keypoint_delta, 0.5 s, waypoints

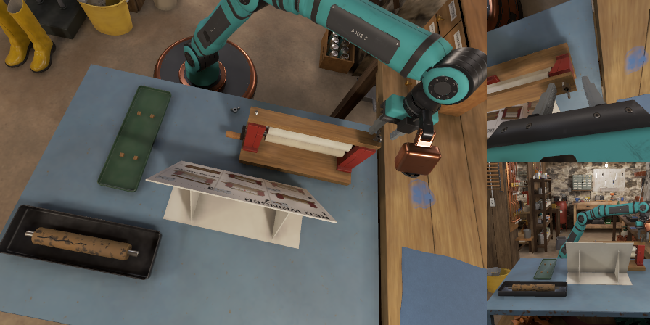R 439 576 330, 0 100 0, 97 0 -23, 50. Camera 805, 9 93 36, 99 -10 0

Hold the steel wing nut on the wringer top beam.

R511500508500499498501499501
